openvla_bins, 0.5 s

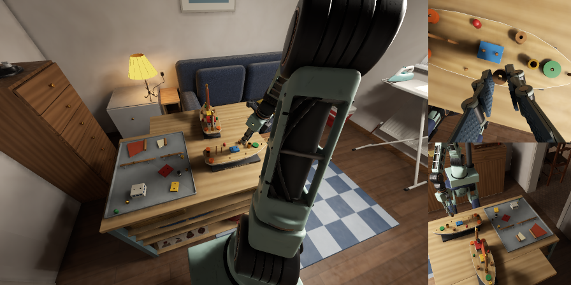R 160 -17 749, -20 53 82, 70 -50 50, 20. Base. Head -16 45. Camera 1533, 0 -71 -71

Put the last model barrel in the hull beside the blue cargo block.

140 157 149 128 128 128 0 128 128 128 128 128
